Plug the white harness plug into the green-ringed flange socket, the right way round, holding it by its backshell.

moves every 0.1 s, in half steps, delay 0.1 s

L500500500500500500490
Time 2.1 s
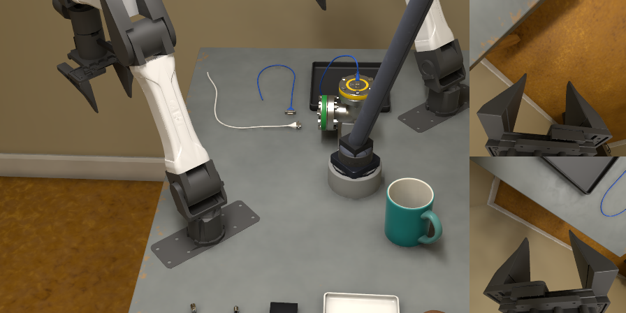C539 R546723655500600498417499444075 L425726571501600500418501443075

L512500508501496498500
L531502519504490495490
L558504528505484494500
L582508536505480491490
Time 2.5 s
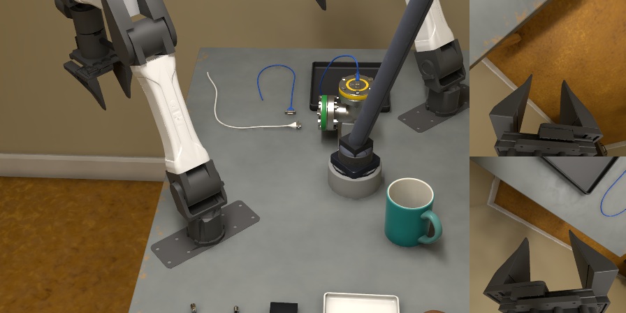C539 R546723655500600498417499444075 L428726573503600501420503440055

L601508538505476488500
L605504537506472487491
L608500531506470487500
L607500528504470485500
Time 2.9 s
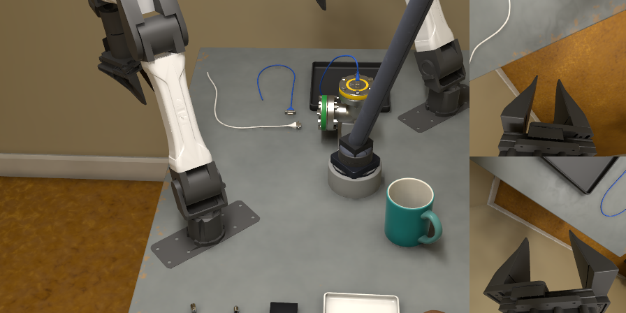C539 R546723655500600498417499444075 L447729580510599503432509427036

L611502523500470484500
L615504522497470485500
L617504513496472483500
L618502503496472483500
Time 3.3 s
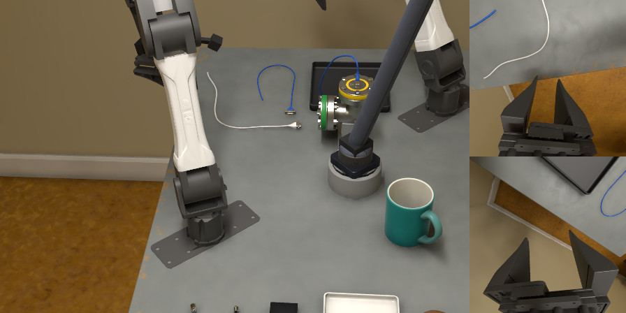C539 R546723655500600498417499444075 L468731585519598504449513415036

L617504494493470484500
L614508492490470484500
L611514486489472483500
L612516479487474484500
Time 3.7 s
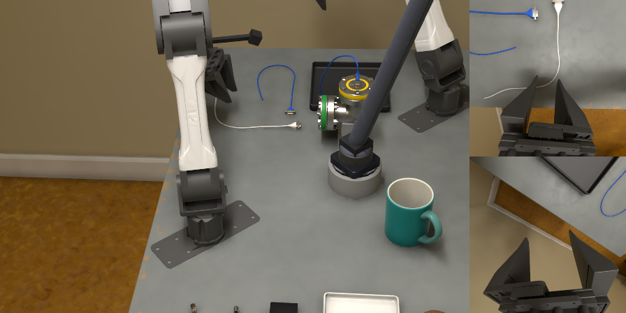C539 R546723655500600498417499444075 L489733584528596502469511406036

L607518473486476486500
L591520472486480488500
L569524474489484491500
L552528476490488494500
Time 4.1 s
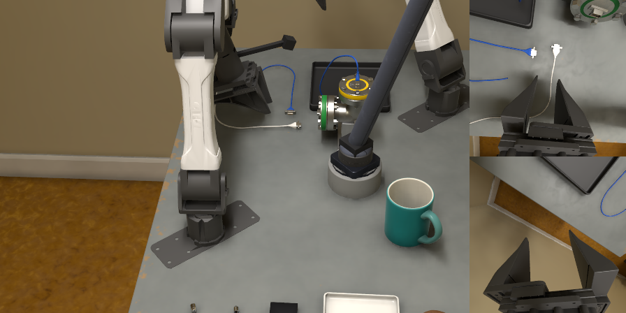C539 R546723655500600498417499444075 L508739579535593497485503401036

L535526480
L523518488497498497500
L515512492
L511510493
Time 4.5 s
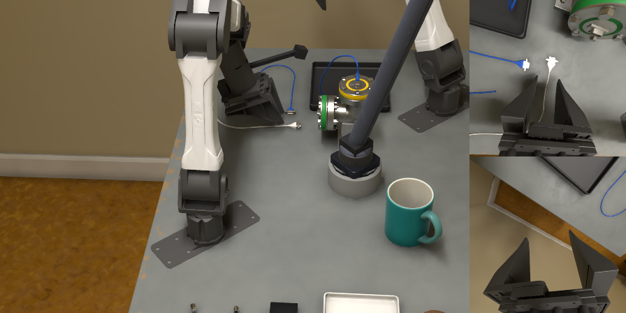C539 R546723655500600498417499444075 L514743577537593495489499401036

hold
hold
L510506495
L519510493497498497500
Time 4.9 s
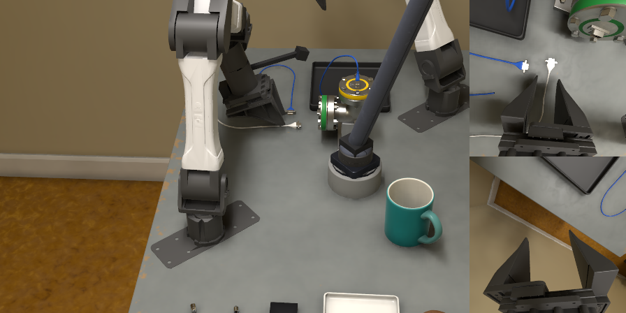C539 R546723655500600498417499444075 L514744576537593495489500401036

L531516492
L535522490
L530526489
L520526488497498497500
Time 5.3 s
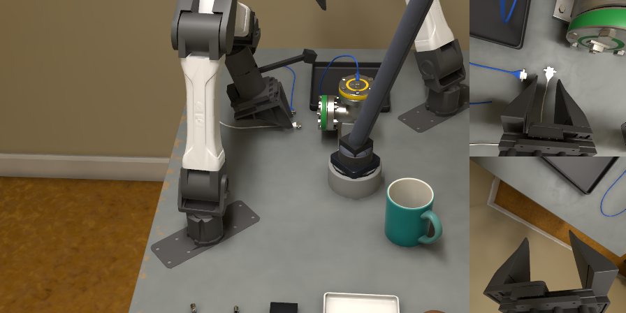C539 R546723655500600498417499444075 L519746576537593496489500401036

L513522490
L511522491
L508524491
hold
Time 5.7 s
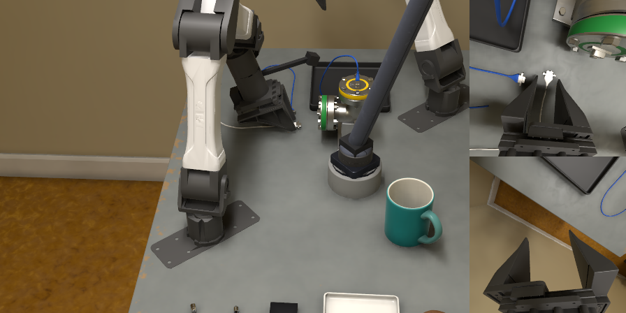C539 R546723655500600498417499444075 L520747575538593496491499400036

hold
L509524492500502500464
hold
hold
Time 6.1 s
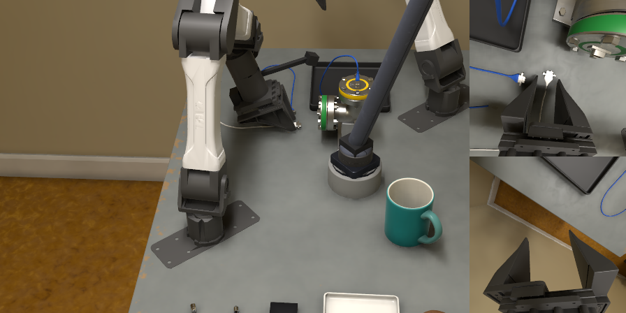C539 R546723655500600498417499444075 L520747576539592498491501400025

L506524481
hold
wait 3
L501496493496502502500
L497470500502502501500
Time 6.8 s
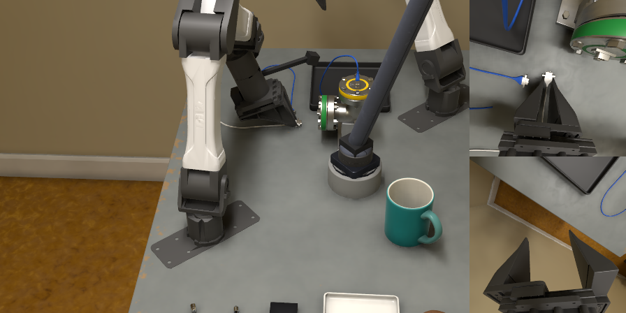C539 R546723655500600498417499444075 L520747577539592499491503400014

L495444496504504498500
L498426487507506495500
L499426470505508494500
L498440456503508497500
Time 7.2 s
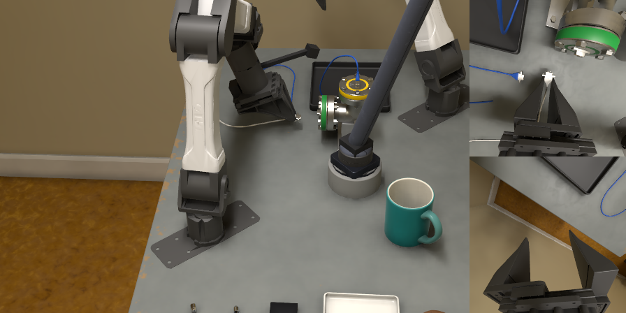C539 R546723655500600498417499444075 L519739574539592497488502401014

L502462460503506500500
L509484468504504501500
L515498473
L514500480
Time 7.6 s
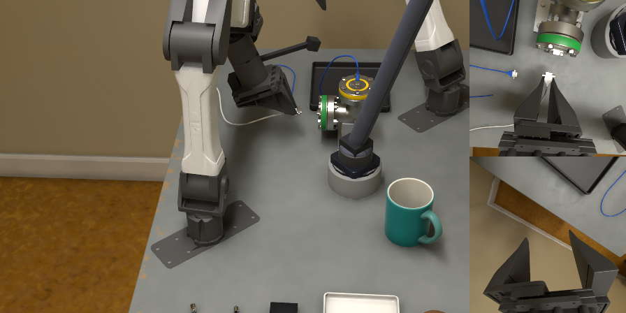C539 R546723655500600498417499444075 L520733568540592498485504401014

L508498491502500501500
hold
L501500498
hold
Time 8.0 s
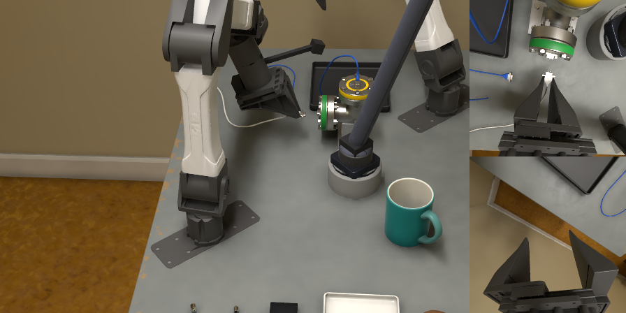C539 R546723655500600498417499444075 L522733566539592497485503401014

hold
hold
L506500500504504508500
L510500501506508515500
L516496506507512516500
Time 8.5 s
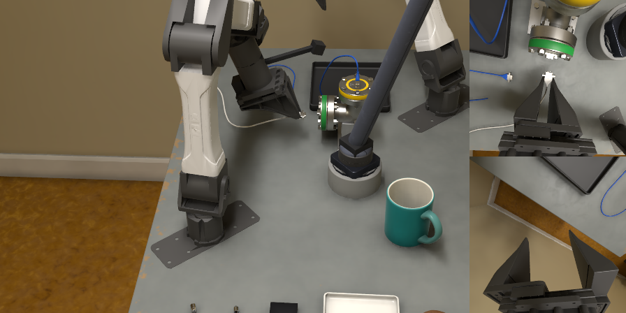C539 R546723655500600498417499444075 L522733566538592496484503401014

L518496510508510515500
L516500506505508512500
L513502500504504508500
L510500501
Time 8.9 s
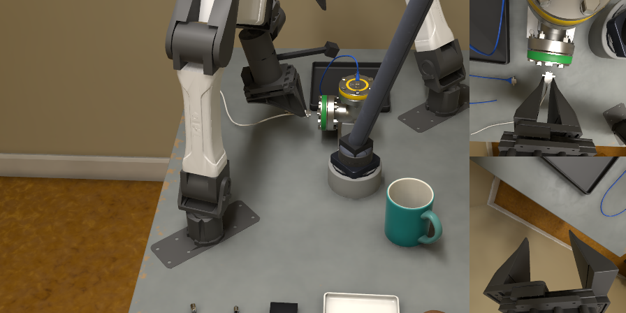C539 R546723655500600498417499444075 L525733566530596499476506403014

hold
L506498502
hold
hold
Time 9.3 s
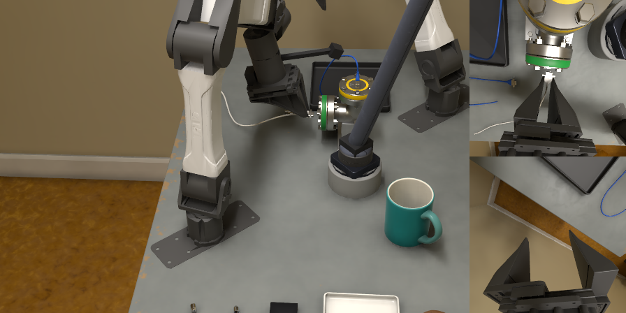C539 R546723655500600498417499444075 L526733566528596499476506403014

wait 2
L506496502497498500500
L510494503497498497500
hold
L508498499
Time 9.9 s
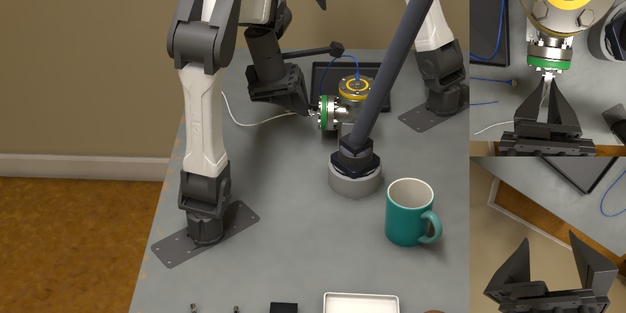C539 R546723655500600498417499444075 L526732566529596499476506403014

hold
hold
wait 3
L509500505
L509500508501498498500
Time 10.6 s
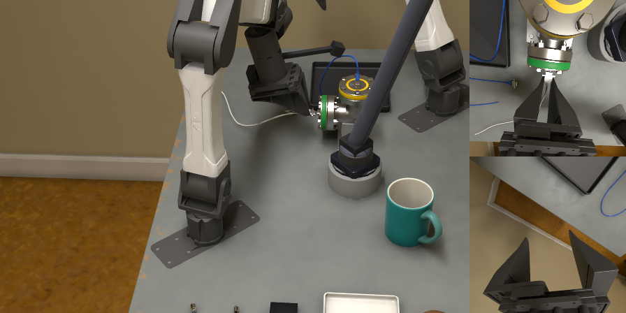C539 R546723655500600498417499444075 L527732566529596499476506403014

L509500508
L510498506
L513496503500500497500
L516496503501502496500
L517494504501502493500
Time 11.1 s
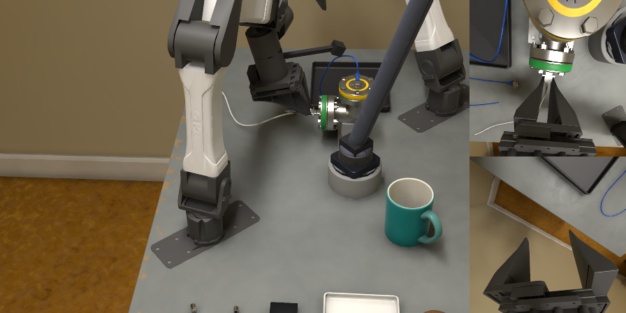C539 R546723655500600498417499444075 L527732567530596499477506403014

L520492504
L521492502502502491500
L521492502
L521492502
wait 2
L544480501501506483500
L568468497504508474500
L590452492503514463500
L611436486503518450500
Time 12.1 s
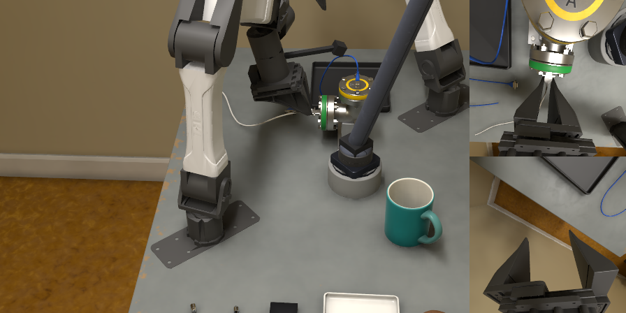C539 R546723655500600498417499444075 L528732567530595499478506403014

L630420479502524439500
L647402472502530426500
L663384465501538415500
L677368455501542406500
L682362452500544403500
L682360449500544401500
L682360449
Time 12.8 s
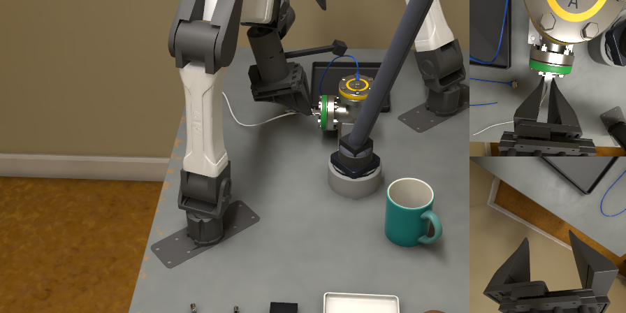C539 R546723655500600498417499444075 L529731567531595500479507403014

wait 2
L682362449493544403500
L680362451488544403500
hold
L676362453
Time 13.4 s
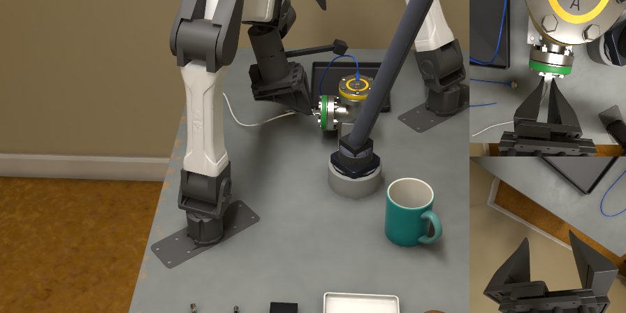C539 R546723655500600498417499444075 L530731567531595496478503402014

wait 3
L659378461500534413500
L645396468501530425500
L628412475500526435500
L609426482501522446500
L591442488502516457500
L572458495504512467500
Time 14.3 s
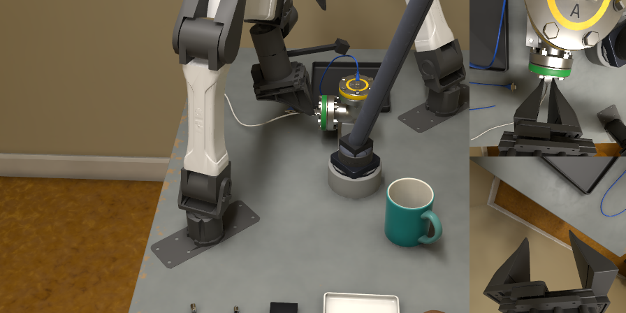C539 R546723655500600498417499444075 L530732567529595494478500402014

L550470500504510477500
L529482503505506488500
L506492500504504498500
L483502496502502507500
L473506495501500511500
L468508494500500513500
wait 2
L490500497503502505500
L504494501504504498522
L506494500
L503494503
hold
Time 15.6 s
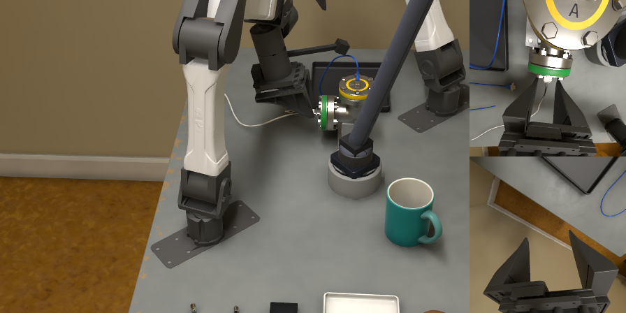C539 R546723655500600498417499444075 L529732566529596493477500403036

L502492504
L496484505
L490472505
L481452507
L471436512
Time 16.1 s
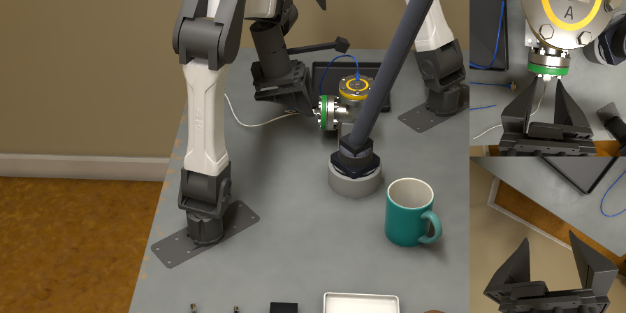C539 R546723655500600498417499444075 L527729566528596492476499403036

L468430513
L469434508
L475448505
L482462503
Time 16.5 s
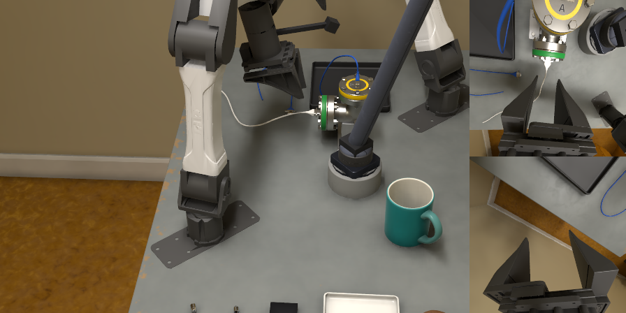C539 R546723655500600498417499444075 L522719568528596493477500403036

L487474502
L493478502
L496482502
hold
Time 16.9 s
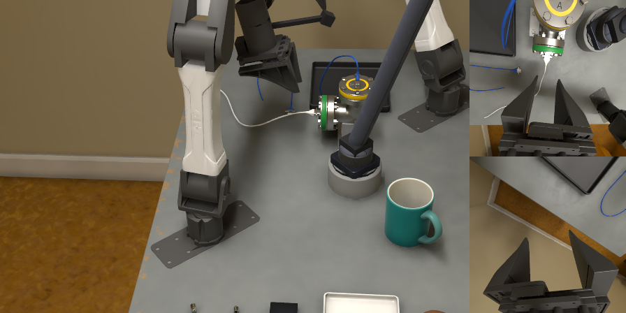C539 R546723655500600498417499444075 L521717568528596492477499403036

hold
hold
hold
hold
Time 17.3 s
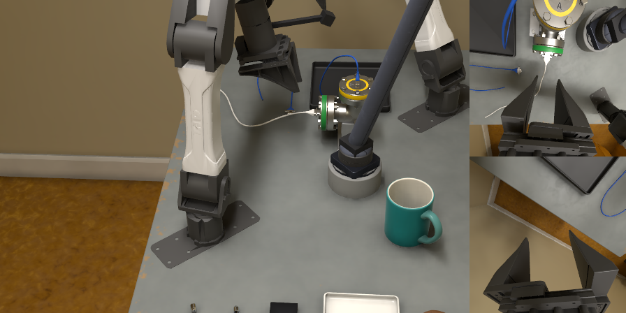C539 R546723655500600498417499444075 L521717568528596493477499403036

hold
hold
hold
hold
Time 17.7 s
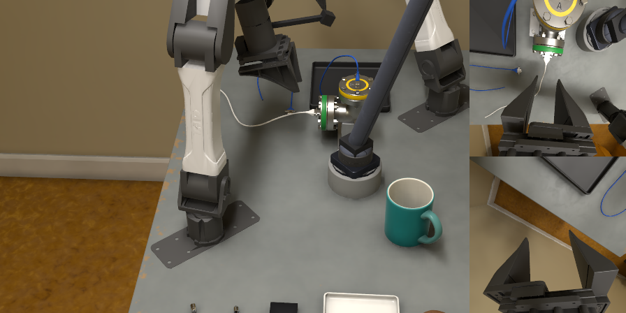C539 R546723655500600498417499444075 L521717568528596493477499403036

done
